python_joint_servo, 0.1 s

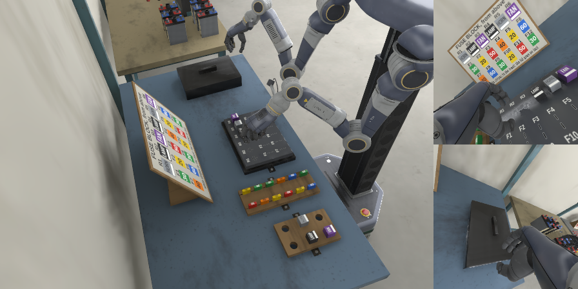R joints 19 27 29 117 -3 -105 -17, 383 -450 167, 0 1 -100, 83 -56 0, 30, tips 15 25 124, 21 69 125, 4 69 125, -12 70 122, -28 72 109. L joints -27 19 -5 104 -19 -87 27, 483 32 100, 7 0 -100, -100 0 -7, 34, tips 15 -22 124, 24 -72 125, 6 -72 125, -10 -40 62, -21 -39 56. Torso joints 589. Base. Camera 785 795 993, -13 -65 -75, -95 29 -8
right.servo_j([0.329, 0.470, 0.508, 2.047, -0.060, -1.835, -0.297])
right.gripper.move(0.030)
right.move_thumb(0.015, 0.025, 0.124)
right.move_index(0.021, 0.069, 0.125)
right.move_middle(0.004, 0.069, 0.125)
right.move_ring(-0.012, 0.070, 0.122)
right.move_little(-0.028, 0.072, 0.109)
left.servo_j([-0.464, 0.332, -0.088, 1.813, -0.331, -1.518, 0.469])
left.gripper.move(0.034)
left.move_thumb(0.015, -0.022, 0.124)
left.move_index(0.024, -0.072, 0.125)
left.move_middle(0.006, -0.072, 0.125)
left.move_ring(-0.010, -0.040, 0.062)
left.move_little(-0.021, -0.039, 0.056)
torso.move(0.589)
base.move(0.000, 0.000, 0.000)

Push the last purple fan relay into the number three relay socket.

right.servo_j([0.329, 0.469, 0.508, 2.048, -0.060, -1.835, -0.297])
right.move_thumb(0.015, 0.024, 0.124)
right.move_index(0.021, 0.070, 0.126)
right.move_middle(0.004, 0.070, 0.125)
left.servo_j([-0.376, 0.240, -0.039, 1.931, -0.262, -1.515, 0.345])
left.gripper.move(0.035)
left.move_ring(-0.010, -0.040, 0.063)
left.move_little(-0.022, -0.040, 0.058)
